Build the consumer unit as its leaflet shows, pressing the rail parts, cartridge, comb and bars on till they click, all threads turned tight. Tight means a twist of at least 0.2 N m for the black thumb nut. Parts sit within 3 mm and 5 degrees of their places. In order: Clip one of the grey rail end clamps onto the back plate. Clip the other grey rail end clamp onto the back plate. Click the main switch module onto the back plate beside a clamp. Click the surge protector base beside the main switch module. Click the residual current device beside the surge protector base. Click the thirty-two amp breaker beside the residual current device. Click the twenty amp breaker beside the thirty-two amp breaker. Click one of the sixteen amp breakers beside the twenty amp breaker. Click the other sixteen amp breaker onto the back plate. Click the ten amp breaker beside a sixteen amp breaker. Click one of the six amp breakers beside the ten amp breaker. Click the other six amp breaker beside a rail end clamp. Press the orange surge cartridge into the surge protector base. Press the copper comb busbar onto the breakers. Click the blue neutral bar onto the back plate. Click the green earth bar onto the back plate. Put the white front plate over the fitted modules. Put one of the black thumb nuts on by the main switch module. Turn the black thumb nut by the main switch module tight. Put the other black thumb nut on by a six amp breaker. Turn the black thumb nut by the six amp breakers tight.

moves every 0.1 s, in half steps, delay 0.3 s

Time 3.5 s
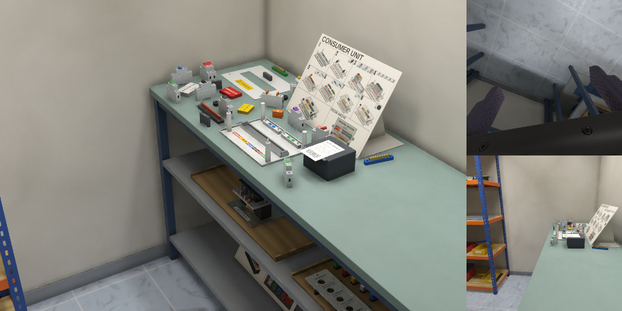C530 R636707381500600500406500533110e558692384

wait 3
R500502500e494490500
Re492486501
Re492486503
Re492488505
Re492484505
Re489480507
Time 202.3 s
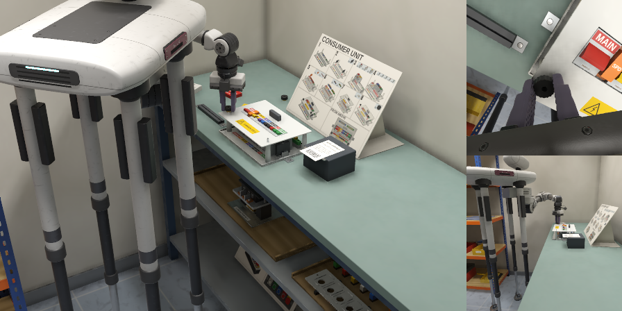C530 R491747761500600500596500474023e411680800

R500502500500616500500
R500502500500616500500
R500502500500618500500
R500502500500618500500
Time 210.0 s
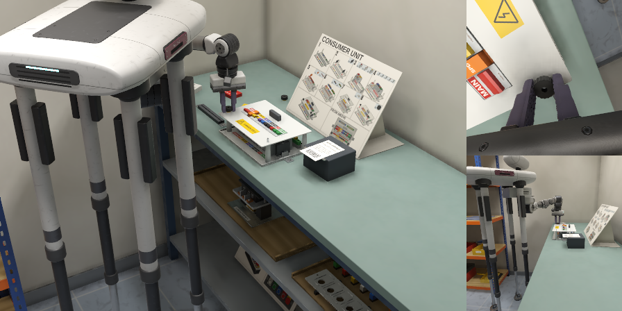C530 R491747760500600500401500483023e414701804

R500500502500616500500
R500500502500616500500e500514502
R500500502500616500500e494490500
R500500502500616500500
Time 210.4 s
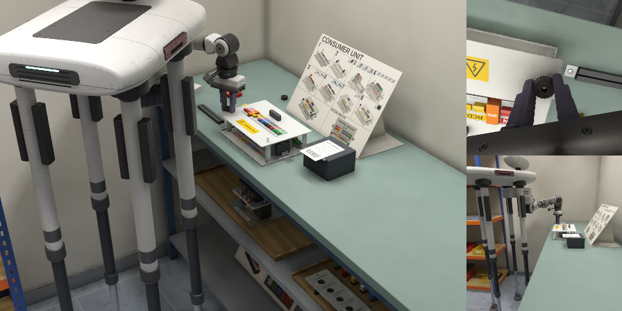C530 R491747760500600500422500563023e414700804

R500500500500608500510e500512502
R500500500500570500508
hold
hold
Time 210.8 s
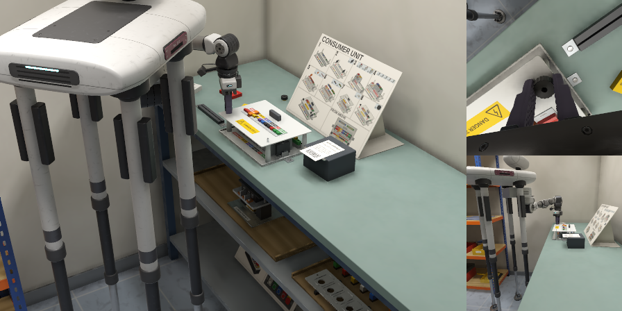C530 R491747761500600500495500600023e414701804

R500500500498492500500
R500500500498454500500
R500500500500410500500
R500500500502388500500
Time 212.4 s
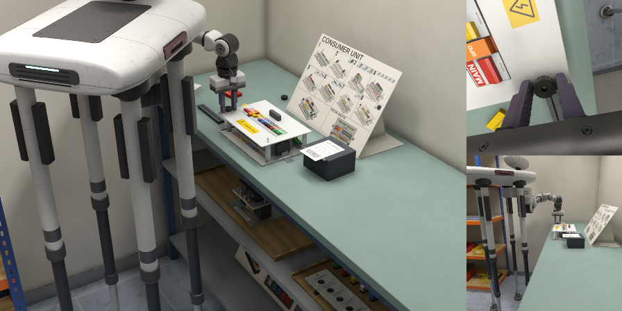C530 R491748761500600500418500442031e411682800

R500500500500384500500e500494498
R500498500500384500500e500498498
R500500500500384500500e498496498
R500500502500384500500e500508502
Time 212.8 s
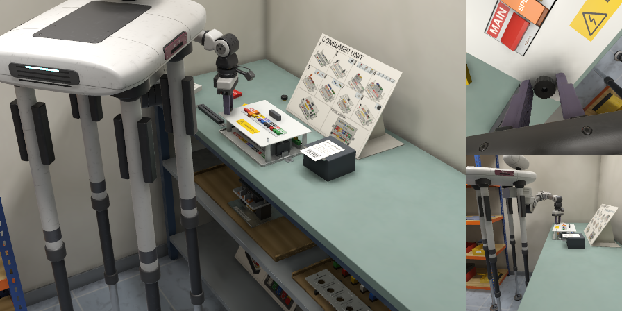C530 R491748761500600500489500401031e411678799

R500500500500384500500e500498500
R500500500500384500500e502506502
R500500500500384500500e502498498
R500500500500384500500e500502500
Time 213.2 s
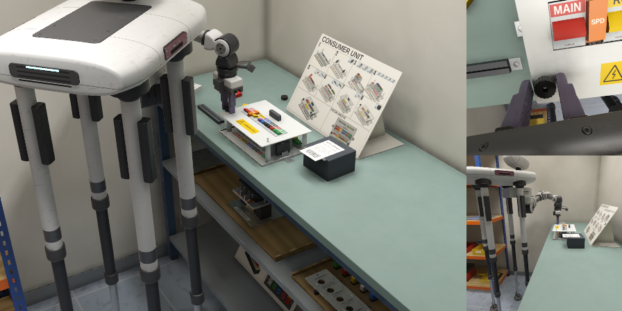C530 R491747761500600500568500426031e411677799

R500500500500384500500e502504500
R500500500500384500500
R500500500500392500483e501470488
R500500500500432500500
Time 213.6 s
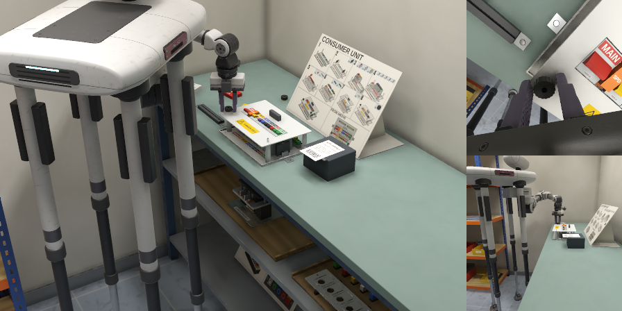C530 R491747761500600500600500502031e411677799

R500500500500474500500
hold
hold
hold
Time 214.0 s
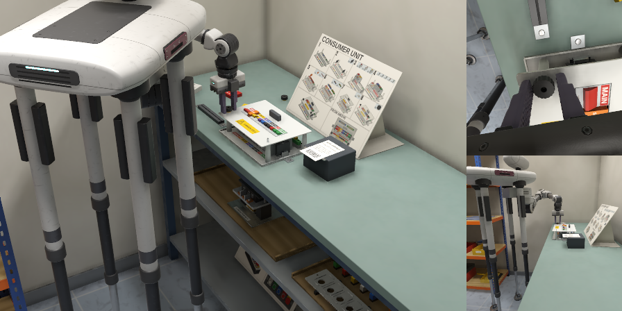C530 R491747761500600500580500560031e410673797

hold
hold
R500500500500548500500
R500500500500594500500
R500500500500614500500
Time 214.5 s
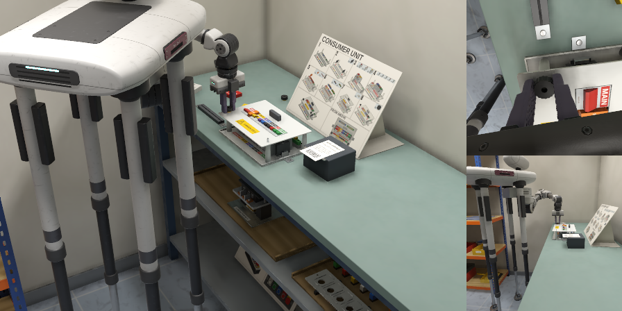C530 R491747761500600500580500560023e410673797

R500500500500616500500e503548516
R500500500500616500500
R500500500500616500500
R500500500500616500500
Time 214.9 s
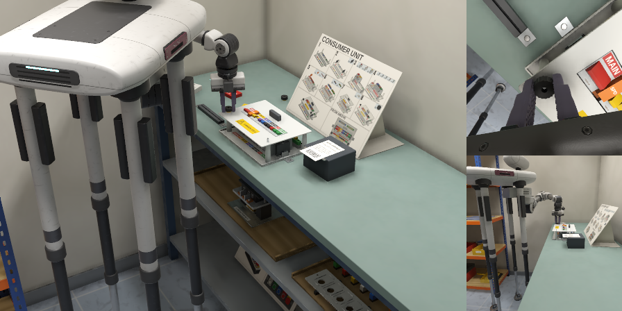C530 R491747761500600500600500500023e411678799

R500500500500616500500
R500500500500616500500
R500500500500616500500e507540509
R498500502500616500500
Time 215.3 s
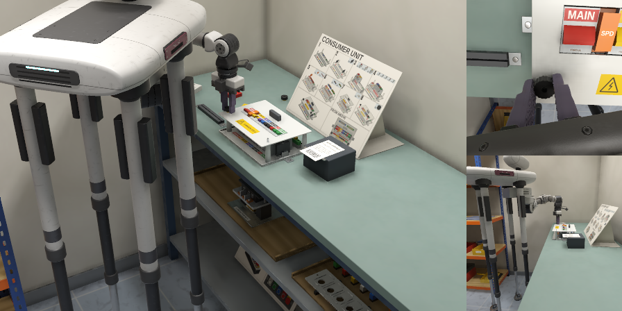C530 R491748761500600500566500425023e411688802

R498500502500616500500
R498500502500616500500
R500500502500616500500
R500500502500616500500e500510502
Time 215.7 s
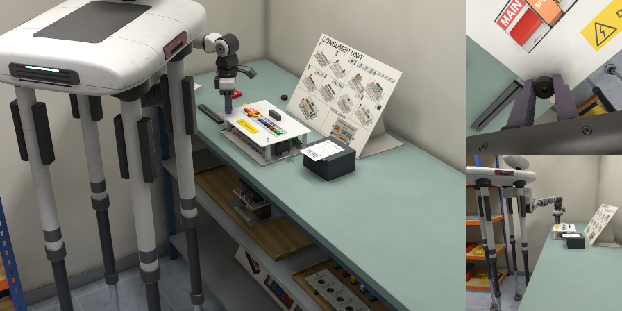C530 R492748760500600500487500401023e413696804

R500500502500616500500e498496500
R500500502500616500500
R500500502500616500500e500512502
R500500502500616500500e494488500
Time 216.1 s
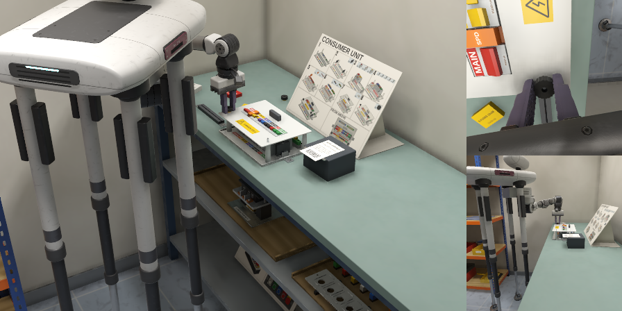C530 R491748760500600500417500444023e414701804

R500500502500616500500
R500500502500616498500
R500500502500616498500e496498498
R500500502500616500500e496484498
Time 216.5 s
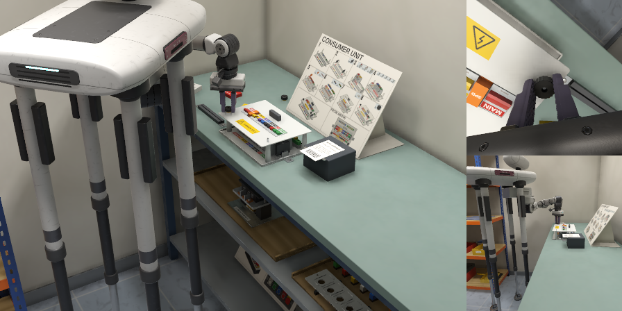C530 R491748760500600500403500525023e414701804

R500500502500616500500
R500500502500616500500
R500500502500608500510
R502500502500568500508
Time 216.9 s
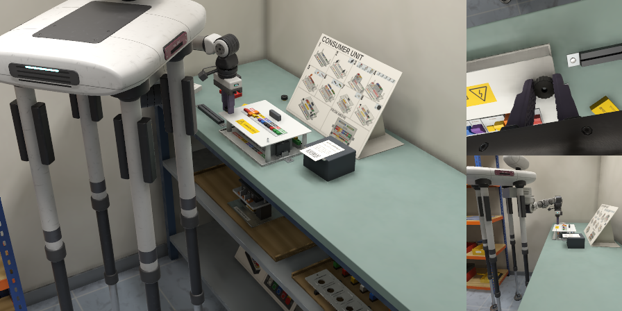C530 R491748760500600500455500589023e414700804

R502500502500526500500
hold
R500500500498492500500
R500500498500452500500
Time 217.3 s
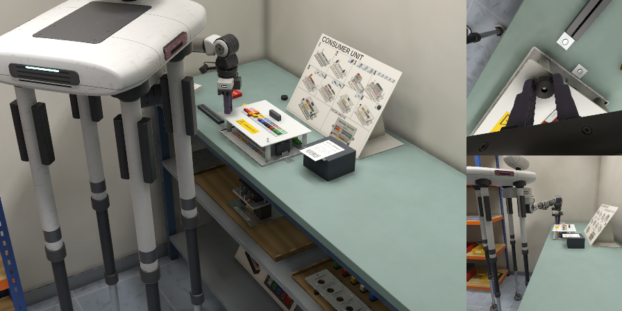C530 R491748761500600501515499599028e415705805

R500500498500410500500
R500500500500390500500
R500500500500384500500
R498500500500384500500
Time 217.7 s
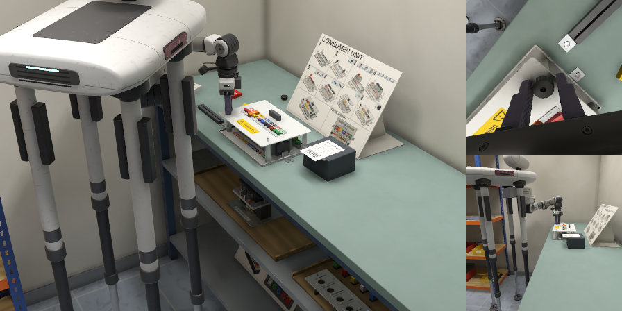C530 R491748761500600500493500600031e414704805

R500500500500384500500
R500500500500384500500
R500500500498384500500
R500500500500384498500
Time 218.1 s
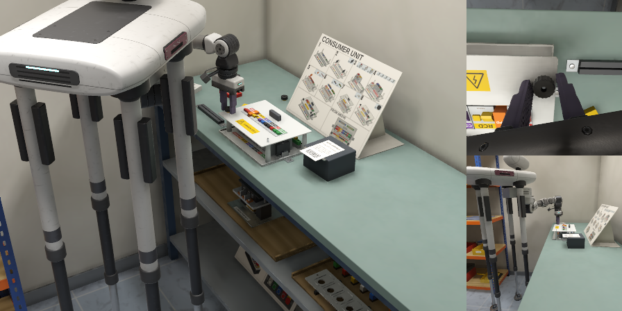C530 R491748761500600500421500561031e413697804

R500500500500384500500
R500500500500384500500e497466492
R500500500500384500500
R500500500500384500500
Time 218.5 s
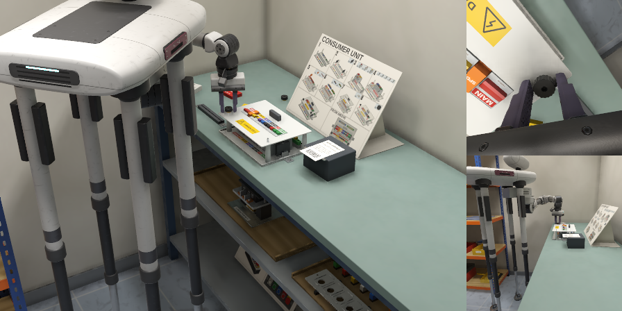C530 R491748761500600500402500481031e412689802

R500500500500384500500
R500498500500384498500
R500498500500384498500e496494496
R500500500500384500500e498504502
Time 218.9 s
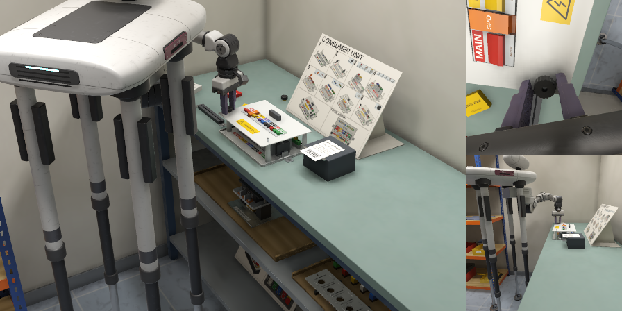C530 R491748761499600500449500414031e411681800

R500502500500384500500e500496500
R500500500500384500500e500500500
R500500500500384500500e500496498
R500500502500384500500e500508502
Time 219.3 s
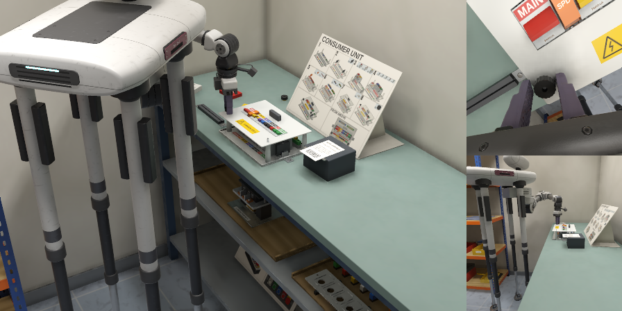C530 R491748761500600500531500405031e411677799

R500500500500384500500e500498500
R500500500500384500500e500506502
R500500500500384500500e500500500
R500500500500384500500
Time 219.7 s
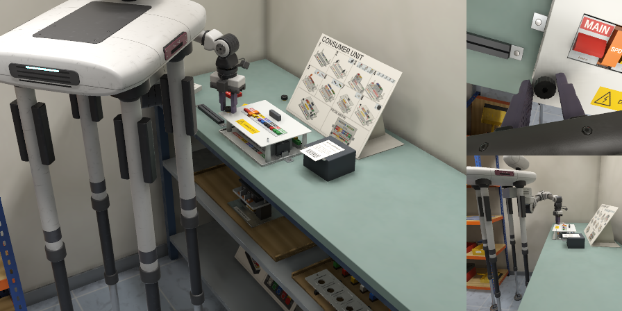C530 R491748761500600500592500461031e411677799

R500500500500392500483e503464486
R500500500500432500500
R500500500500474500500
hold
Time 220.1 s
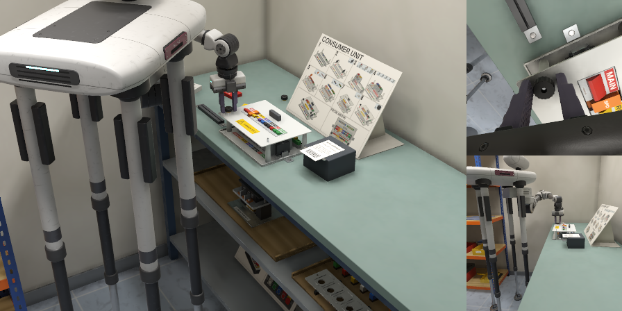C530 R491748761500600500591500542031e411675798

hold
hold
hold
hold
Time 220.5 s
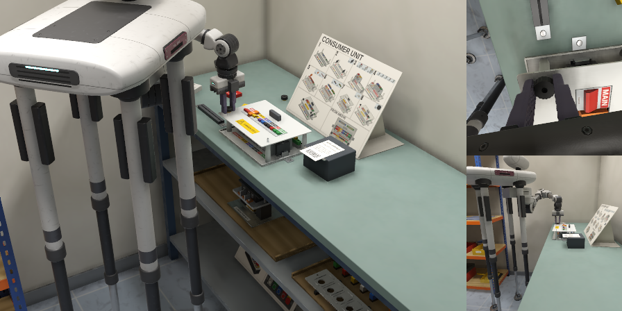C530 R491748761500600500580500560023e411672797

R502500500500548500500
R500500500500594500500
R500500500500614500500
R500500500500616500500e499550518
R500500500500616500500
R500500500500616500500
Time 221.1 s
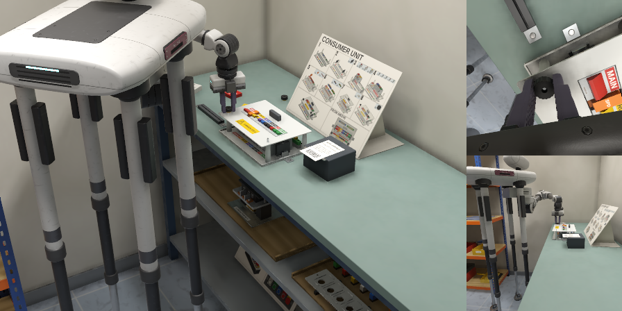C530 R491748761500600500598500521023e411675798

R500500500500616500500
R498500500500616500500
R498500500500616500500e503540508
R498500500500618500500
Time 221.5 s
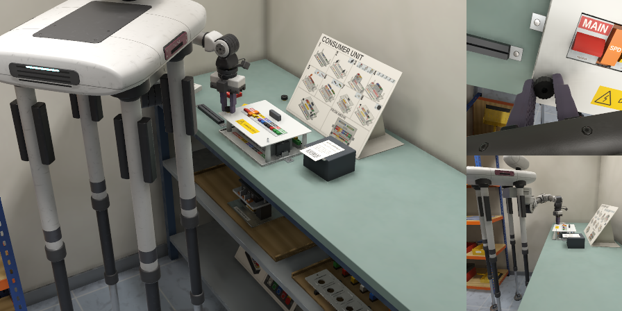C530 R491748761500600500580500441023e411685801

R498500502500618500500
R498500502500616500500
R498500502500616500500
R498500502500616500500e506538504
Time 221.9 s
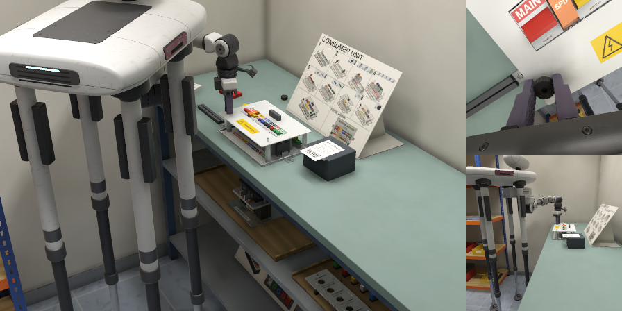C530 R492748761500600500508500400023e412693803

R498500502500616500500
R498500504500616500500e498496498
R498500504500616500500
R498500504500614500500
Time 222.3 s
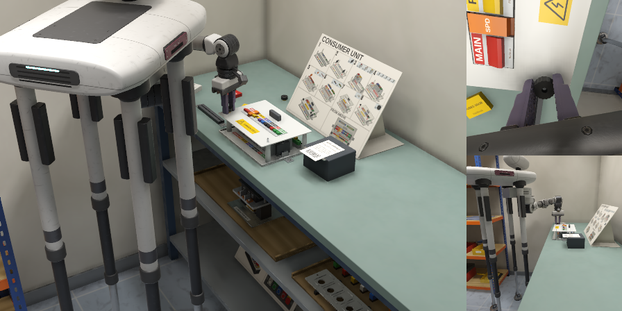C530 R492748760500600500431500428023e414700804

R500500504500616500500e496494500
R500500504500616500500e496482498
R500500504500616500500
R500500504500616500500e498512502
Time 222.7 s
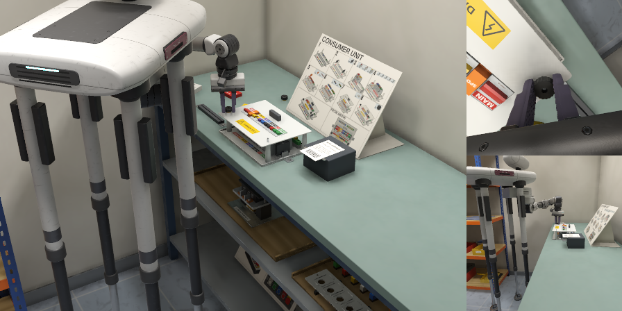C530 R491748760500600500400500504023e414702805

R500500504500616500500e498488498
R500500504500614500500
R502500504500614500500
R502500502500608500510
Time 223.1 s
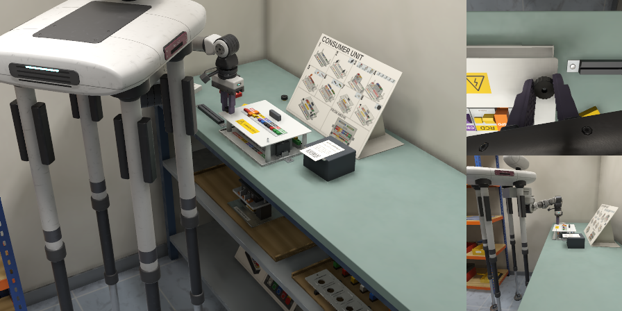C530 R491748760500600500438500578023e414702805

R502500502500570500508
hold
R500500500500504500500
R500500500500492500500
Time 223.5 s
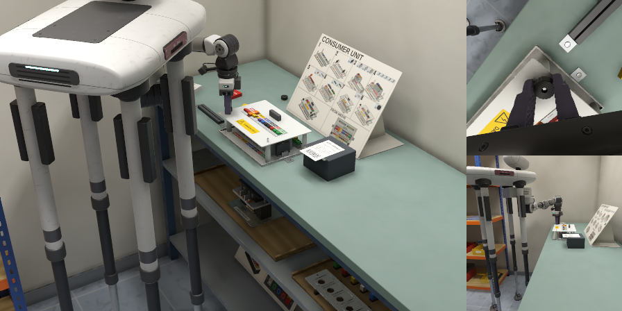C530 R491748761500600500511500599023e414704805

R500500500500452500500
R500500500500410500500
R500500500500390500500
R500500500500384500500
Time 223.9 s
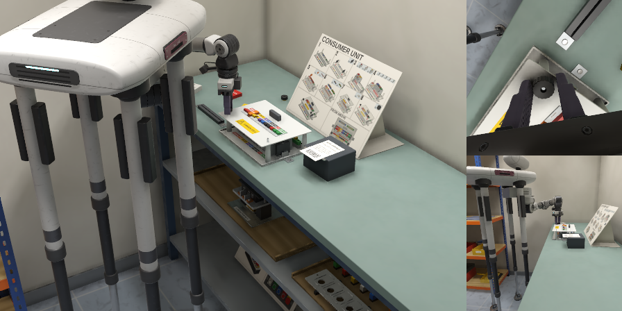C530 R491748761500600500510500599031e415704805

R500500500500384500500
R500500500500384498500
R500500500500384498500
R500500500500384500500
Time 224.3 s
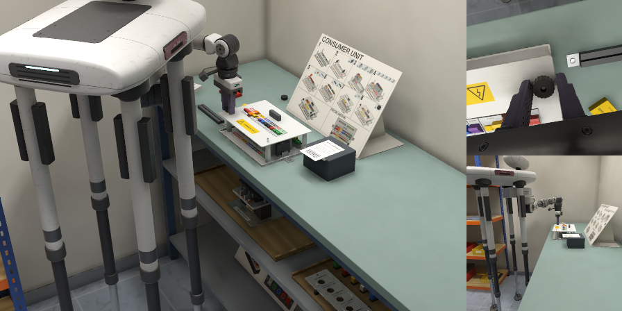C530 R491748761500600500436499576031e413698804

R500498500498384500500
R500498500500384500500
R500500500500384500500
R500500500500384500500
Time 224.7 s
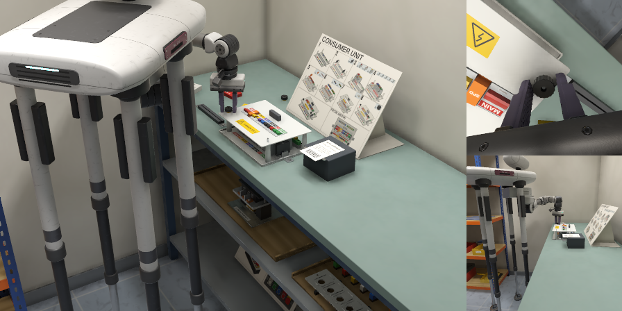C530 R491748761500600500400500502031e412691803

R500500500500384500500
R500500500500384500500
R500500500500384498500e497470488
R500500500500384498500e496504500
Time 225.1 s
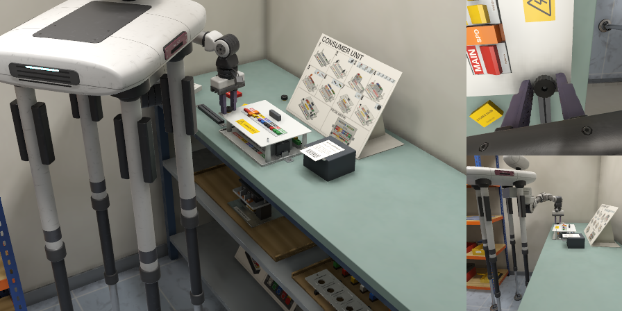C530 R491748761500600500432500427031e411682801

R500500500500384500500
R500500500500384500500e500510504
R500500500500384500500e500502500
R500500500500384500500e500506502
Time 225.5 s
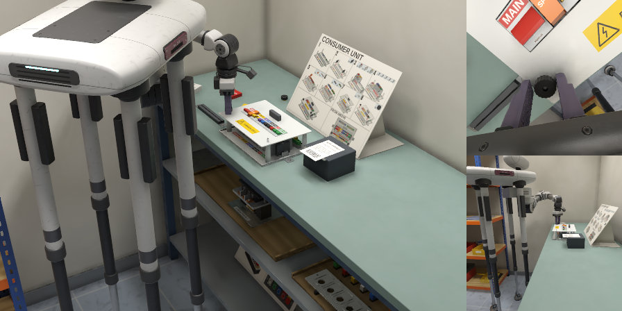C530 R491748761500600500510500401031e411677799

R500500500500384500500e500504502
R500500500500384500500
R500500500500384500500e500498500
R500500500500384500500e500500500
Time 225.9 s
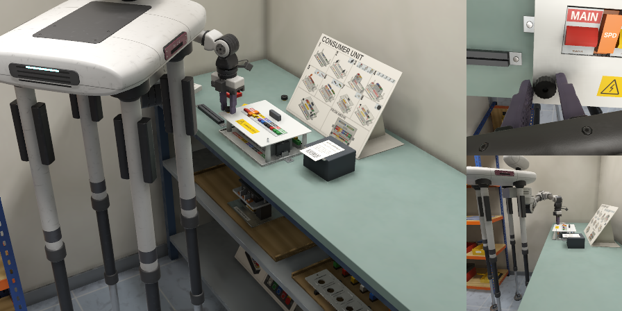C530 R491748761500600500582500442031e411677799

R500500500500384500500
R500500500500392500483e501476490
R500500500500432500500
R500500500500474500500e500504502
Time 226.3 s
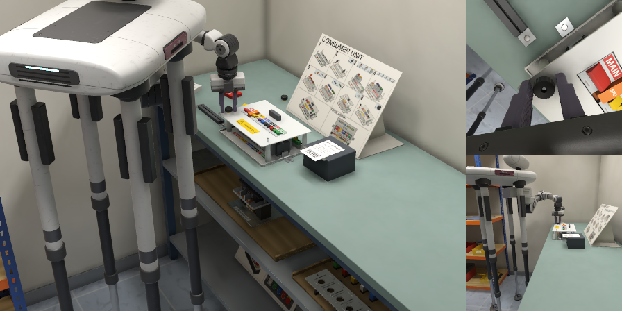C530 R491748761500600500597500523031e411677799

hold
hold
hold
hold
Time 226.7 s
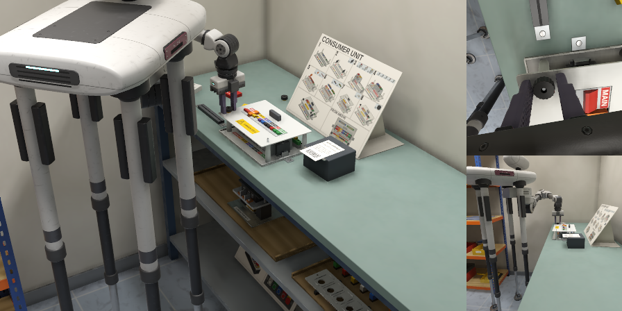C530 R491748761500600500580500560027e411674798

hold
R500500500500548500500
R500500500500598500500
R500500500500620500500
R500500500500620500500e501548516
R500500500500620500500
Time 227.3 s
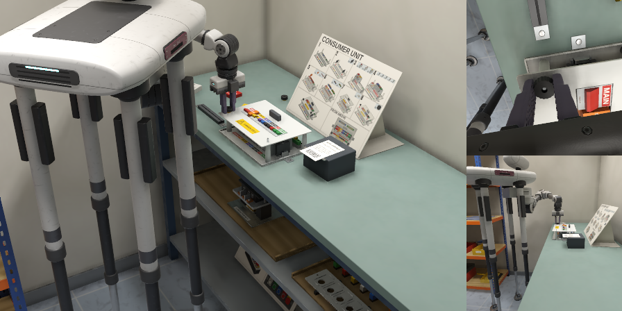C530 R491748761500600500587500549023e411675798

R500500500500622500500
R500500500500622500500
R498500500500622500500
R498500502500620500500e501542508
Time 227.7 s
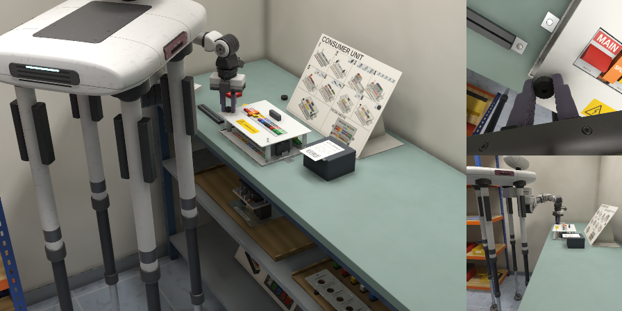C530 R491748761500600500594500465023e411685801

R498500502500620500500
R498500502500622500500
R498500502500622500500
R498500502500620500500
